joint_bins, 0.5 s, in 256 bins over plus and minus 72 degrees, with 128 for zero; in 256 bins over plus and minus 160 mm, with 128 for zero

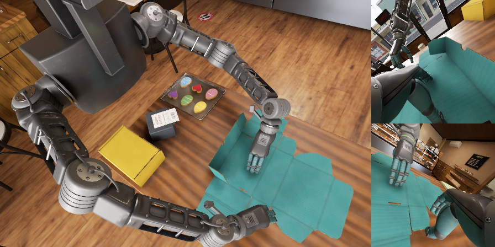R joints 90 14 -134 52 11 25 93, 706 -46 38, 13 22 -97, 51 82 26, 40, tips 15 20 124, 21 74 125, 4 74 125, -12 75 122. L joints 46 33 -48 76 82 -70 -58, 588 160 16, 2 0 -100, -17 99 0, 96, tips 15 12 123, 21 -106 124, 3 -112 124, -13 -107 122. Torso joints 325. Base. Camera 698 -239 839, -45 36 -82, 77 63 -14

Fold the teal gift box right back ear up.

129 128 127 128 128 128 129 105 128 128 128 128 128 128 128 128 128 128 128 128 128 128 128 128 128 128 128 255 128 128 128 128 128 128 129 134 129 128 128 128 128 128 128 128
